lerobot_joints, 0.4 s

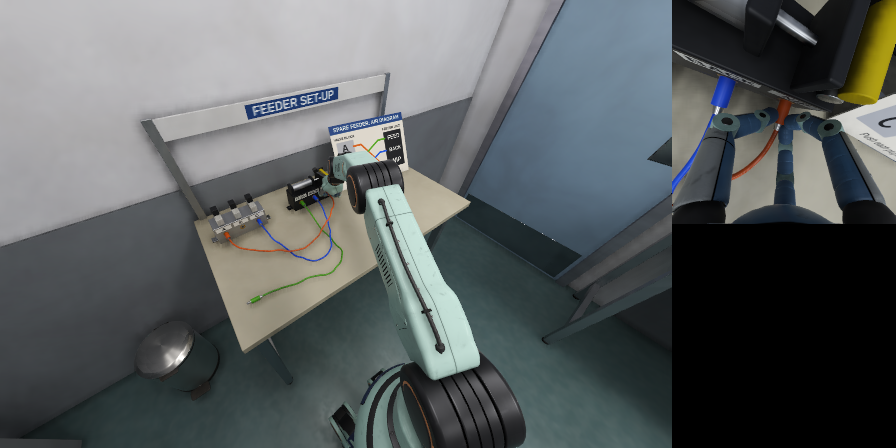R joints 22 58 55 10 28 67, 728 -294 47, 51 -16 -84, -13 -98 11, 6, tips 0 -16 145, 3 7 144, -7 7 144. Torso joints 279. Base. Camera 38 163 682, 57 -41 -71, -58 -81 0
{"j1.pos": 22.2, "j2.pos": 57.8, "j3.pos": 55.3, "j4.pos": 10.0, "j5.pos": 27.8, "j6.pos": 67.2, "grip.pos": 4, "thumb_x.pos": 0.0, "thumb_y.pos": -16.0, "thumb_z.pos": 144.9, "index_x.pos": 3.2, "index_y.pos": 6.9, "index_z.pos": 143.6, "middle_x.pos": -7.2, "middle_y.pos": 6.6, "middle_z.pos": 143.5, "t1.pos": 279.2, "forward.pos": 0.0, "left.pos": 0.0, "turn_left.pos": 0.0}

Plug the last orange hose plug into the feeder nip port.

{"j1.pos": 22.2, "j2.pos": 57.9, "j3.pos": 55.0, "j4.pos": 10.2, "j5.pos": 28.4, "j6.pos": 67.1, "grip.pos": 17, "thumb_x.pos": 0.0, "thumb_y.pos": -29.0, "thumb_z.pos": 146.8, "index_x.pos": 24.2, "index_y.pos": 14.9, "index_z.pos": 146.6, "middle_x.pos": -25.3, "middle_y.pos": 14.7, "middle_z.pos": 146.5, "t1.pos": 279.1, "forward.pos": -0.1, "left.pos": 0.0, "turn_left.pos": 0.0}
